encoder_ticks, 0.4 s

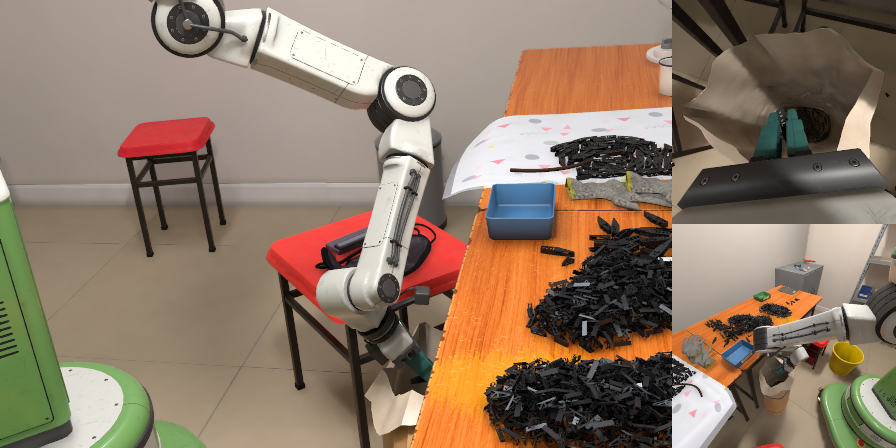R joints 19 65 138 96 -24 -77 38, 559 -270 503, 55 -10 -83, -19 -98 0, 13. Torso joints 317. Camera -49 -1388 1370, 35 84 -41, 89 -43 -11
2262,2785,3621,3144,1772,1177,2484,13,317

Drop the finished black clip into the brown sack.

2262,2785,3621,3147,1772,1175,2483,67,317
